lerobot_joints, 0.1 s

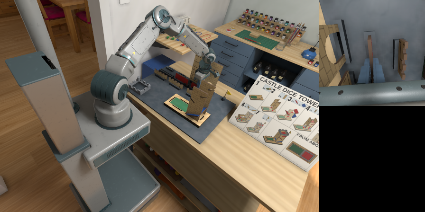R joints -23 62 -45 84 51 55 48, 651 -46 57, 1 0 -100, -100 -9 -1, 5. Torso joints 560. Base. Camera -187 -489 754, 52 48 -71, 73 -67 9
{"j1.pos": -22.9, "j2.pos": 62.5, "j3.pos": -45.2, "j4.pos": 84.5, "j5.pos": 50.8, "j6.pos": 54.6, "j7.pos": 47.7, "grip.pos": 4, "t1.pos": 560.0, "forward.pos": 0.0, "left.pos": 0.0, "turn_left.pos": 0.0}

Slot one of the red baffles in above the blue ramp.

{"j1.pos": -22.9, "j2.pos": 62.4, "j3.pos": -45.3, "j4.pos": 84.5, "j5.pos": 50.8, "j6.pos": 54.6, "j7.pos": 47.7, "grip.pos": 0, "t1.pos": 560.0, "forward.pos": 0.1, "left.pos": 0.0, "turn_left.pos": 0.0}
